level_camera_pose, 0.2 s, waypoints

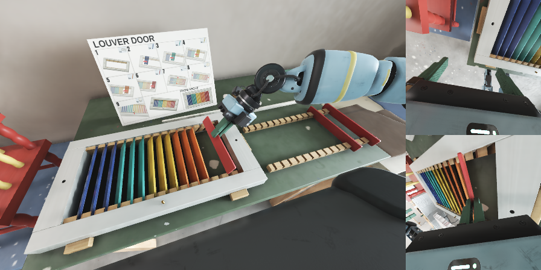R 45 339 284, -60 77 -23, 74 64 21, 5. L -396 230 29, 0 100 0, 96 0 28, 110. Base. Camera 1258, 0 77 63, 100 0 0
R511585321440577477574564521005 L401557257500600500596500528110 B500500500

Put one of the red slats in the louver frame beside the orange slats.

R511585321440577477574564521000
